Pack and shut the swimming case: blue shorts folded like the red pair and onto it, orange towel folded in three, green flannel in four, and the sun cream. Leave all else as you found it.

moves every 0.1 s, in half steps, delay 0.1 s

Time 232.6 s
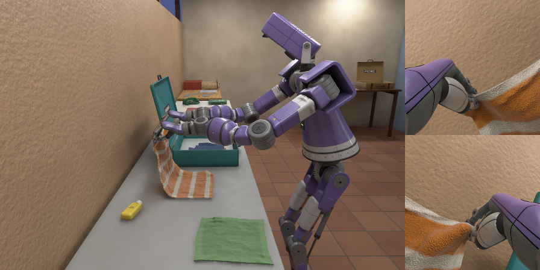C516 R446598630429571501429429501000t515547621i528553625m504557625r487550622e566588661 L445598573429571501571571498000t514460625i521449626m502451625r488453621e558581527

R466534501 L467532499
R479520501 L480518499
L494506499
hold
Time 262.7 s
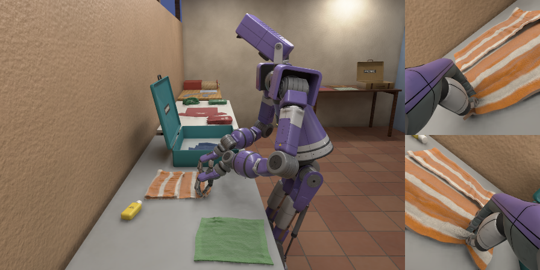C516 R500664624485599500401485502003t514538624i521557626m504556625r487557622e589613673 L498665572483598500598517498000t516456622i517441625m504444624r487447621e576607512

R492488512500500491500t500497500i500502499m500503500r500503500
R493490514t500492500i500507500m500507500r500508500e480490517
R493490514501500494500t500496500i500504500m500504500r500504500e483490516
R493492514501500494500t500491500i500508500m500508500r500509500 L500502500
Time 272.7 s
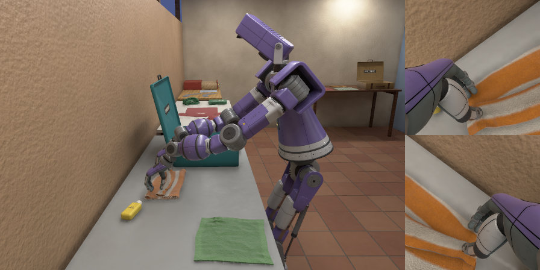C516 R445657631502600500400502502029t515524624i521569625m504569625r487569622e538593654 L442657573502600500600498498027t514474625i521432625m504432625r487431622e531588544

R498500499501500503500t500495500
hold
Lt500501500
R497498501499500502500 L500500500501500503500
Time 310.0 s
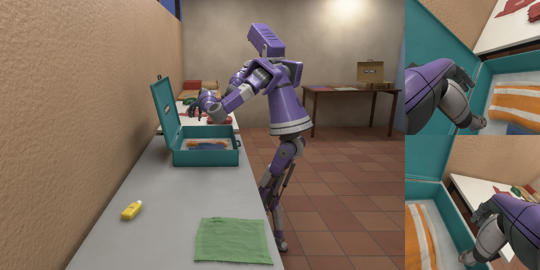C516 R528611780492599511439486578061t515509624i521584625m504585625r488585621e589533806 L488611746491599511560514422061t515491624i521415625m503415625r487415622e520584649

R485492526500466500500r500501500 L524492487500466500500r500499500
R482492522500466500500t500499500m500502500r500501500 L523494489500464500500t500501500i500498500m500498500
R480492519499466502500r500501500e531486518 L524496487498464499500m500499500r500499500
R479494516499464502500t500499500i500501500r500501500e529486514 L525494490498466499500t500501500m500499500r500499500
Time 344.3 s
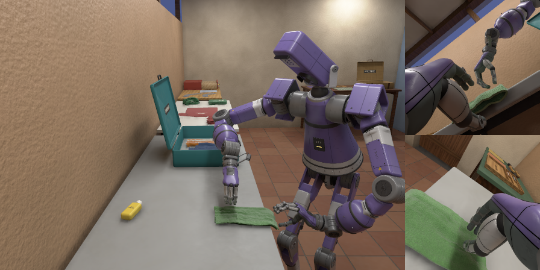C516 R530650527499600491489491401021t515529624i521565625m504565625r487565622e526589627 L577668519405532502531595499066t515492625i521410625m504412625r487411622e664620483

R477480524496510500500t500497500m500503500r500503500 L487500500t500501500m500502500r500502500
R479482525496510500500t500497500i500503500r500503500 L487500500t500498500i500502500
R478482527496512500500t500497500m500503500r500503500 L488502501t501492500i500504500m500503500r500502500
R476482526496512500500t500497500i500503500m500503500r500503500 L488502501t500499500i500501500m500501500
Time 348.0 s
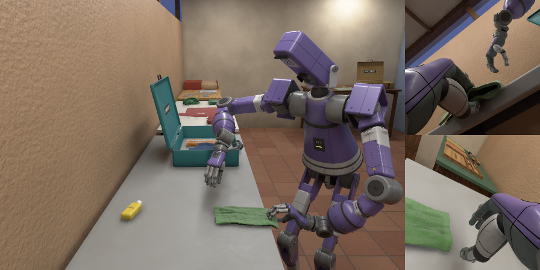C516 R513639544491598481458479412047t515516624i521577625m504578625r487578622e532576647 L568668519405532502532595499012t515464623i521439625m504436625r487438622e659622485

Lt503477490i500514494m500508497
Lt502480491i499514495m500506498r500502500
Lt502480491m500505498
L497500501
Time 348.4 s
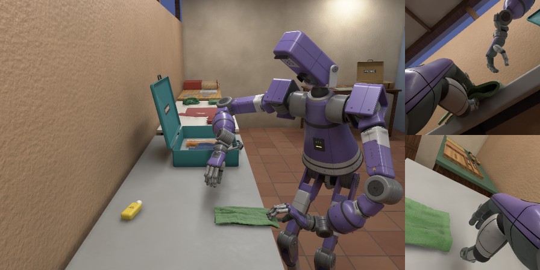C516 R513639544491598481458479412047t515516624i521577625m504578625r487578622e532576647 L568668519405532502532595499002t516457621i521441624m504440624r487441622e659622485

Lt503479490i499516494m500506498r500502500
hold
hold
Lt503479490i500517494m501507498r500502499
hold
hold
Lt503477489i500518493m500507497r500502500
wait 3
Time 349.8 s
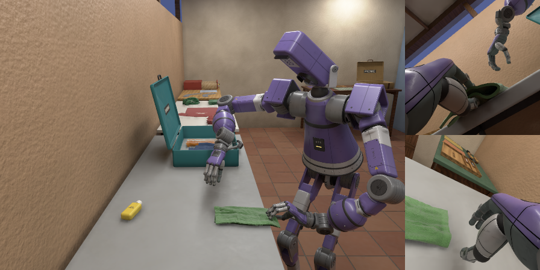C516 R513639549490598481455479413047t515516624i521577625m504578625r487579622e533573649 L568666519407536502536593499001t516457622i522441625m504441624r487445622e660620483

R490490538501510498500 L494474499499500484500
R488488543500512500500 L488468501500502478500e511466465
R486486547500514500500 L484464501499502475500m501508497e508462466
R483486548500514500500 L481464502499502475500
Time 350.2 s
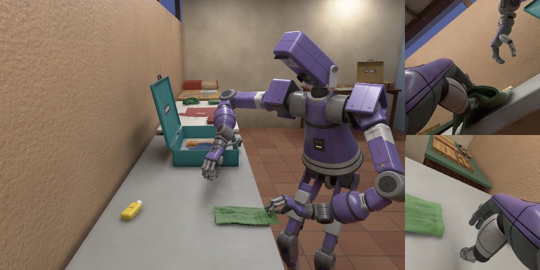C516 R510636557489598482449479417047t515516624i521577625m504578625r487579622e536566654 L566660519412547503547588499001t516457622i522441625m504441624r487446622e663615478

R481488544500514500500 L479466501500502473500
R481492539500514500500 L478466500500502473500t502476488i498518493
R484494532499514502500 L478468500499502475500
R486496529499514502500 L475470501499502475500
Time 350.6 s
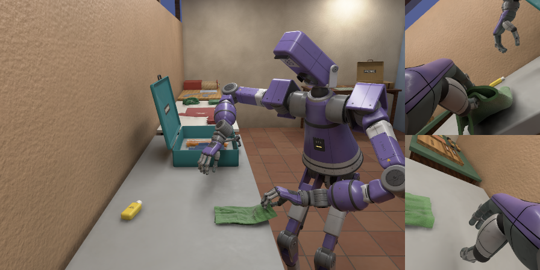C516 R506634566487598483440479423047t515516624i521577625m504578625r487579622e540558659 L562653520423564503564577498001t516457622i521442625m504442624r487446622e663608472

R487498527499512502500 L472470502498502472500
R487498527499512502500e514492513 L472472502499502470500e452452474
R486498524497512501500 L472474502499502470500r500501500e443446476
R485498522497512501500 L470478501498500472500t503475488e438442481
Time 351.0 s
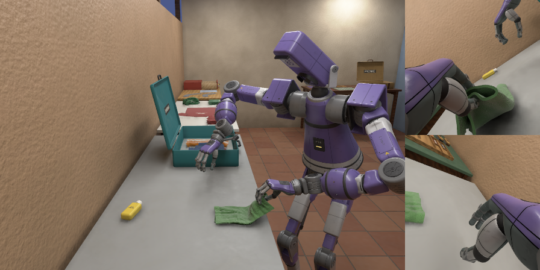C516 R503633572485597483433477429047t515516624i521577625m504578625r487579622e543555661 L557647520437578503578563496001t516458622i521442625m504442624r487446622e657600467

R484500519499510502500 L470482503500500473500
R483500516498510504500 L470486503501502471500i499518493
R484500514499510502500 L468488502499502470500
R485500513499508502500 L467490504498500472500
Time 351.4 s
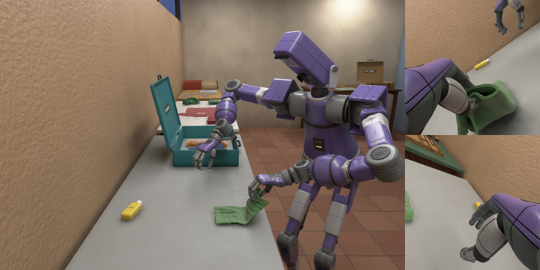C516 R500633576482597483428475435047t515516624i521577625m504578625r487579622e544554662 L551644521454589503589546494001t516458623i521442625m504442624r487447622e644587465

R485500513499508502500 L465490503498500472500m500507497
R487500514499508502500 L465490503498500472500t503474487
R488500512499508502500 L465492503498502472500
R487500509499508502500 L465494503498502472500
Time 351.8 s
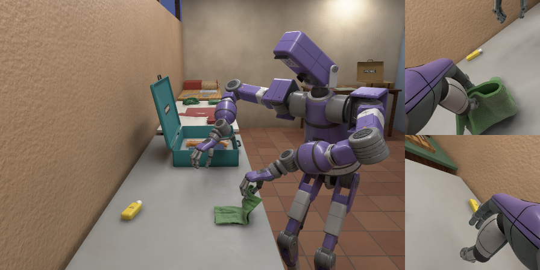C516 R497633579480597484425474440047t515516624i521577625m504578625r487579622e545554663 L544642521473596502596527493001t516458623i521442625m504443624r487447622e629573467

R488500507498508504500 L462498504498500472500
R490500506496506503500 L460500505499500475500
R491500505497504501500 L461504503499500479500e448470541
R491500505499506502500 L459508502498500481500e456490539
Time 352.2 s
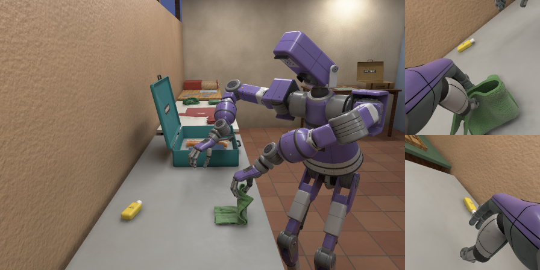C516 R494633580477596483422472444047t515516624i521577625m504578625r487579622e545554663 L537642522492600501599508492001t516458623i521442625m504443624r487447622e615560475

R492500503499506502500 L459512502498502481500e459504538
R490500502499506502500 L458514504499502479500e461512539
R490500502499504502500 L462516504499500479500e467526535
R490500502499504502500 L465518503498500481500e469536536
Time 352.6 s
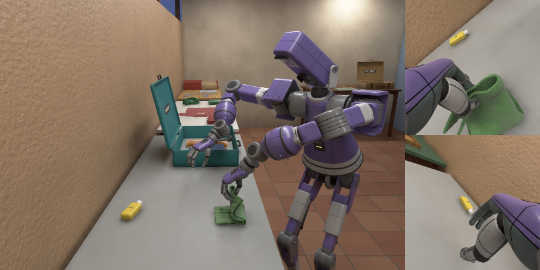C516 R492633581475596483420470448047t515516624i521577625m504578625r487579622e545555663 L528645523507600499599493491001t516458623i521442625m504443624r487447622e606560483

R492500503499504502500 L470520503498502486500m500507497e476544531
R493500501499504502500 L474520503500502491500e483546525
R493500501 L477522502499500493500i499518492e488548525
R494500499500502500500 L479524503499500493500m501507497e486546529
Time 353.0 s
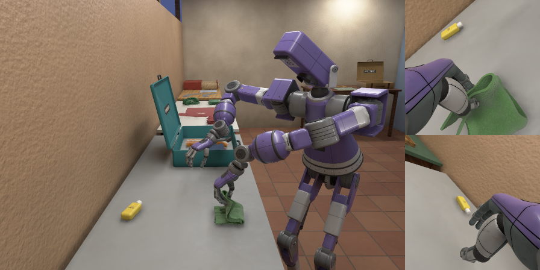C516 R490633581474595484419469450047t515516624i521577625m504578625r487579622e544556662 L522649523517599499598483490001t516458623i521442625m503443624r487447622e601569490

R494502499 L481528502497500492500e489546530
R495500497500504500500 L486526502499500493500e489542530
L493518501500500496500e495524520
Le497508505
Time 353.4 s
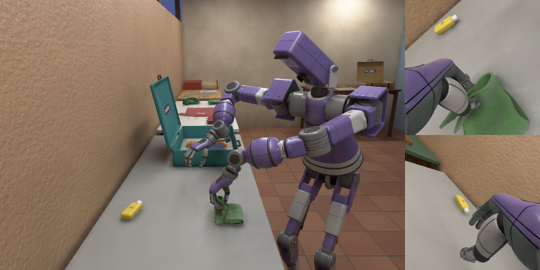C516 R489633581474595484418469452047t515516624i521577625m504578625r487579622e544556662 L519655524523597498597477491001t516458623i522443625m504443624r487447622e599578496

L500500500i498518493
hold
hold
Lr500501500
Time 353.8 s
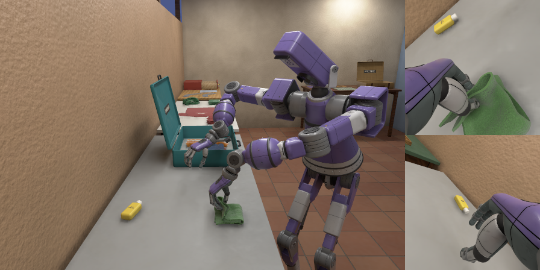C516 R489633581473595484418469452047t515516624i521577625m504578625r487579622e544556662 L519655523523597498597477491001t516459623i521443625m504443624r487447622e598579497

hold
L500504500
L497510501
L495514502499500497500e497520516
L493516501e497524519
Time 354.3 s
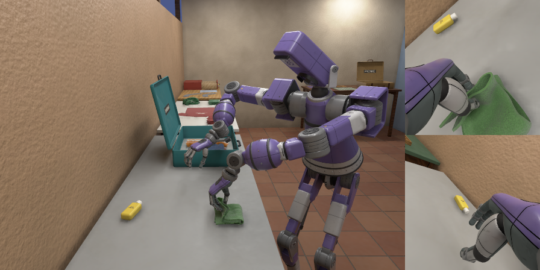C516 R489633581473595484418469452047t515516624i521577625m504578625r487579622e544556662 L519656524523597498597477491001t516459623i521443625m504443624r487448622e598580497

L494518499e496522518
L496516500e496518513
L496514503499500497500e498516517
hold
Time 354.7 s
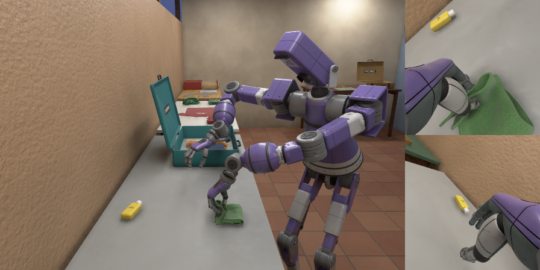C516 R489633581473595484418469452047t515516624i521577625m504578625r487579622e544556662 L517660524524597498597476491001t516459623i521443625m504443624r487448622e598585501

L500502500500500500500
hold
hold
L496498500501500503500
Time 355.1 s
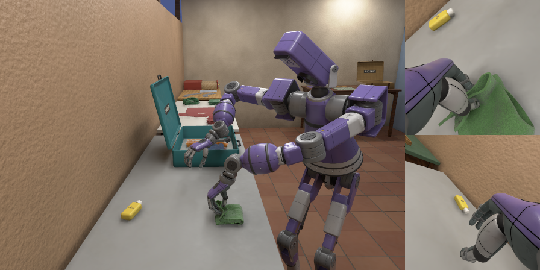C516 R489633581473595484418469452047t515516624i521577625m504578625r487579622e544556662 L517660524525597498596475491001t516459623i521443625m504443624r487448622e597586502

L491498500501500507500t502479491i499514494m500505498r500498500
L491498500501500507500t500497498i499502498m500497500r500492500e506510496
L492498498501500507500t499505501i500499500m500498501r500493500e506514496
L491500500500500509500t499513501i500493500m500492501r500491500e506514496
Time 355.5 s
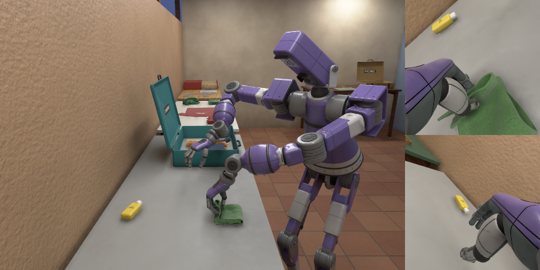C516 R489633581473595484418469452047t515516624i521577625m504578625r487579622e544556662 L515660524520598498597479490003t516459623i521441625m504441624r487443622e598587502

L490500502500500509500t499510501i500497500m500497501r500496500e505512498
L487498503500500509500t500512500i500492500m500493500r500493500
L488498501501500507500t500503500i500498500m500499500r500497500
L488498501501500507500t500505500i500494500m500494500r500493500
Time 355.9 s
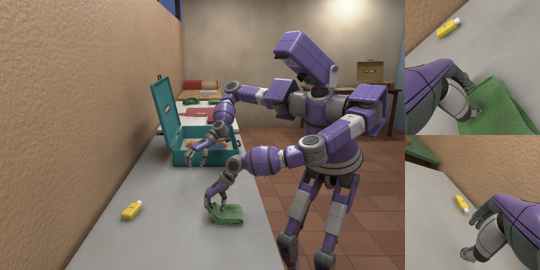C516 R489633581473595484418469452047t515516624i521577625m504578625r487579622e544556662 L513660524515599498598485491019t515471624i521437625m504436625r487437622e599589501

L488494501502500510500t500501500i500498500m500497500r500497500
L491486500501500512500t500507500i500493500m500492500r500492500
L492476498501500512500t500502500i500498500m500498500r500498500
L496466500500500509500t500507500i500493500m500494500r500493500
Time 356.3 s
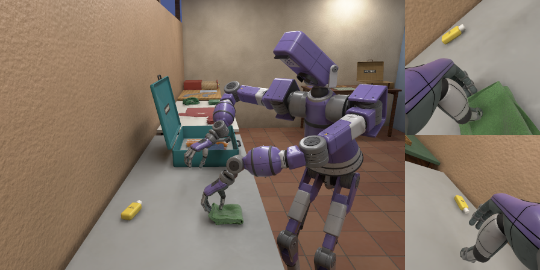C516 R489633581473595484418469452047t515516624i521577625m504578625r487579622e544556662 L511658524508600499599492490029t515475624i521431625m504430625r487430622e600589500

L497458501501500507500t500502500i500498500m500498500r500498500
L498456499501500507500t500507500i500493500m500493500r500493500
L503460499500500509500t500502500i500498500m500498500r500499500
L526470497501500516500t500507500i500493500m500494500r500494500
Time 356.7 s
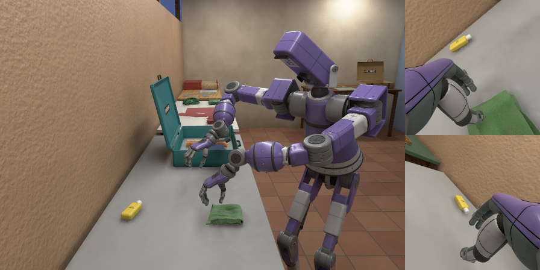C516 R489633581473595484418469452047t515516624i521577625m504578625r487579622e544556662 L510649524501600500600499490043t515482624i521424625m504424625r487423622e602587495

L549478495503500521500t500502500i500498500m500498500r500498500
R500500500 L565486494504500520500t500507500i500494500m500493500r500493500
L570492494503500517500t500502500i500499500m500498500r500498500e568516442
L570496494502500514500t501507500i500494500m500494500r500494500
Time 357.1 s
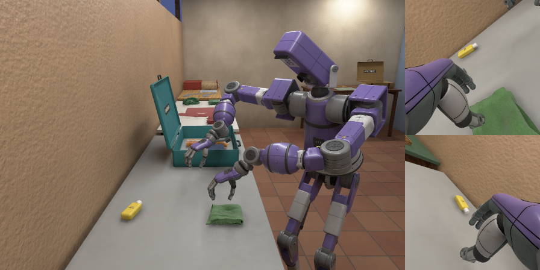C516 R489633581473595484418469452047t515516624i521577625m504578625r487579622e544556662 L520644523487599501599513491054t514487624i521419625m504418625r487418622e612588483

L563498495501500512500t501508500i500492500m500492500r500492500
L539502497i500492500
hold
Lt500502500
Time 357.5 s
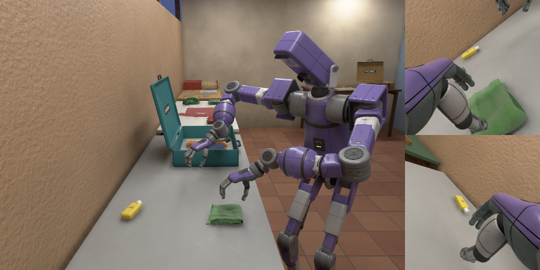C516 R489633581473595484418469452047t515516624i521577625m504578625r487579622e543556662 L530644522479598502597521491069t515495624i521411626m504411625r487410622e625592475

hold
L500502500t500499500i500502500m500502500r500501500
L508516502501498498500
L513532504500498496500t500497500m500503500r500502500
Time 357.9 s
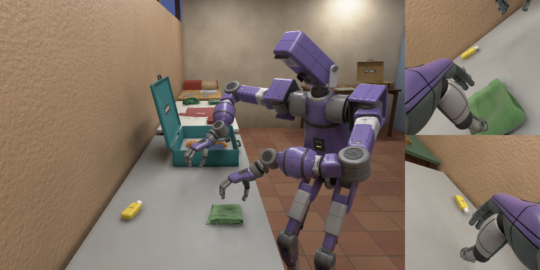C516 R489633581473595484418469452047t515516624i521577625m504578625r487579622e543556662 L530644522480598502598520491070t515496624i521411626m504411625r487410622e625592475

L516540503500498496500t500495500i500501500m500501500r500503500
L513542504500496496500t500488500i500506500m500503500r500504500
L510540503500496496500t500499500i499500500m500501500
L505536503500498496500t500490500i500506500m500504500e496512507
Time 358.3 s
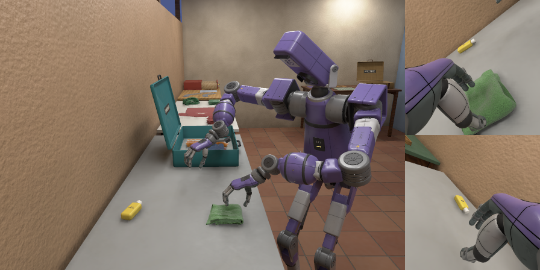C516 R489633581473595484418469452047t515516624i521577625m504578625r487579622e543556662 L534653523483599501598517494058t515488624i521415626m504414625r487414622e626597477

L504528502t500504500i500500499m500501500e497508505
L502522501i500501500e500508504
L502520501i500498500
L502520501
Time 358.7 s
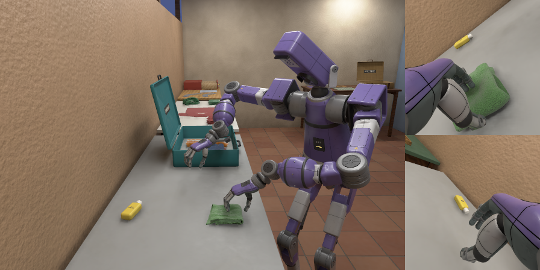C516 R489633581473595484418469452047t515516624i521577625m504578625r487579622e544556662 L534659523485599501599515494059t515490624i521416625m504415625r487415622e626599478

L500520500
L500520500
L502520501
L500518500
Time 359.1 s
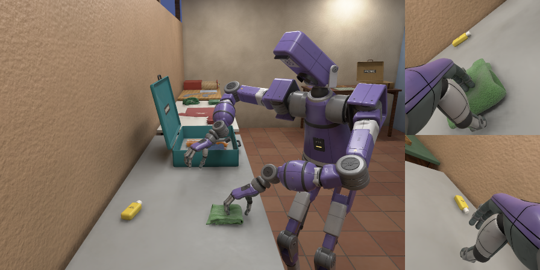C516 R489633581473595484418469452047t515516624i521577625m504578625r487579622e544556662 L534663523485599501599515494061t515491624i521415625m504415625r487415622e626601480

L500512500
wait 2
L500506500t500497500i500503500m500503500r500502500
L498506499t500493500m500502500r500506500
L496506500t501483499i500509500m500504500
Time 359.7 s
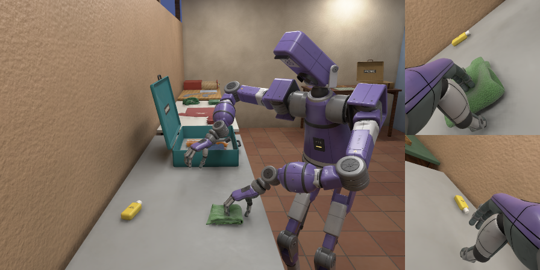C516 R489633581473595484418469452047t515516624i521577625m504578625r487579622e544556662 L534664523484599501599516494061t515491624i521415625m504415625r487415622e627603480

Lt501480498i500511499m500506499r500505500
L498506499500500500500t502475495i500517498m500509499r500506500
L500506500t502475492i499519496m501512498r500508500
L500506500500498500500t501481494i499517497m500511499r500509500
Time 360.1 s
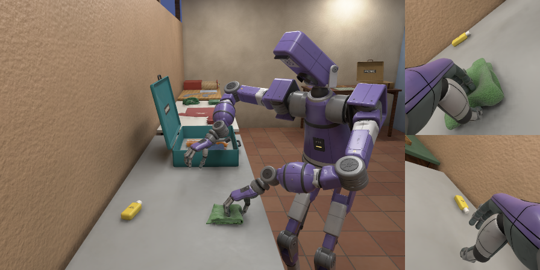C516 R489633581473595484418469452047t515516624i521577625m504578625r487579622e544556662 L533664523484599501598516494032t516470622i521425625m504422624r487421622e626603481

L498506499499498502500t500493498i500511498m500508499r500508500
L498506499499500502500t500500501i500508499m500505500r500507500
L498508499t499502501i500506499r500506499
L498508499501500503500t499502502i500505500r500505499
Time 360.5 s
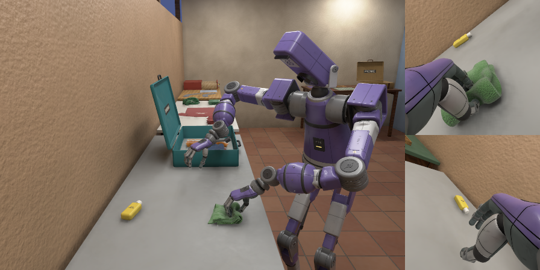C516 R489633581473595484418469452047t515516624i521577625m504578625r487579622e544556662 L533664524482598501598518494014t517461620i521432624m504431624r487430622e627604481

L498508499t500499500i500505499m500503500
L498508499501500503500t501489497i500510498m500505500r501504500
L498508499501500503500t501483494i500513497m500507499
L498508499500500504500t502480492i500514496m500507498r500503500
